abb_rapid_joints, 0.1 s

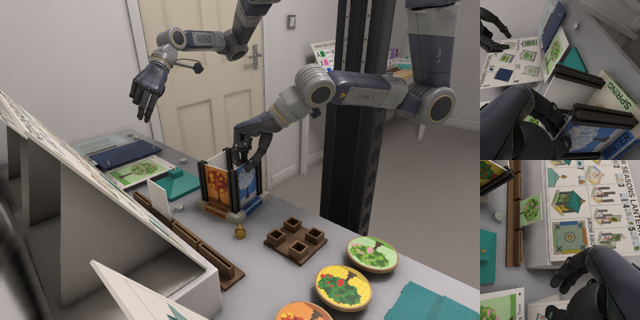R joints 106 55 -98 110 67 -49 -56, 433 -365 987, 38 -27 -88, 67 74 6, 22, tips 15 28 124, 24 65 126, 6 65 125, -10 41 65, -21 39 60. L joints -12 -6 -19 106 22 -58 -68, 372 -42 899, 45 -3 -89, -7 99 -8, 0, tips 15 -40 124, 24 -53 125, 6 -54 125, -10 -43 56, -22 -42 51. Torso joints 684. Base. Camera 814 391 1204, -63 -65 -42, -69 72 -6
T_ROB_R: MoveAbsJ [106.5,54.9,-98.4,110.2,66.9,-48.5,-55.8], vmax, fine, tool0;
T_ROB_R: g_MoveTo 21.7;
T_ROB_R: Set_thumb [14.7,28.4,124.2];
T_ROB_R: Set_index [23.6,65.1,125.7];
T_ROB_R: Set_middle [6.1,65.2,125.4];
T_ROB_R: Set_ring [-9.6,40.7,65.5];
T_ROB_R: Set_little [-21.4,38.7,59.9];
T_ROB_L: MoveAbsJ [-12.0,-6.0,-18.7,106.4,21.5,-58.1,-68.3], vmax, fine, tool0;
T_ROB_L: g_MoveTo 0.0;
T_ROB_L: Set_thumb [15.4,-40.2,123.8];
T_ROB_L: Set_index [23.7,-53.4,125.2];
T_ROB_L: Set_middle [6.0,-53.6,125.0];
T_ROB_L: Set_ring [-9.9,-42.6,55.8];
T_ROB_L: Set_little [-21.9,-41.9,50.7];
Set_torso [684.0];
Set_base [0.0,0.0,0.0];

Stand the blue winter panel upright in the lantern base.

T_ROB_R: MoveAbsJ [106.5,54.9,-98.4,110.3,66.9,-48.5,-55.8], vmax, fine, tool0;
T_ROB_R: g_MoveTo 21.5;
T_ROB_R: Set_thumb [14.9,28.3,124.1];
T_ROB_R: Set_index [23.6,65.1,125.6];
T_ROB_R: Set_middle [6.1,65.3,125.3];
T_ROB_R: Set_little [-21.1,38.6,59.3];
T_ROB_L: MoveAbsJ [-11.9,-6.5,-18.5,105.8,22.0,-57.2,-69.2], vmax, fine, tool0;
T_ROB_L: Set_thumb [16.3,-52.0,119.6];
T_ROB_L: Set_index [21.7,-47.1,123.3];
T_ROB_L: Set_middle [5.8,-48.4,122.7];
T_ROB_L: Set_ring [-10.0,-42.4,55.9];
T_ROB_L: Set_little [-21.5,-41.9,50.7];
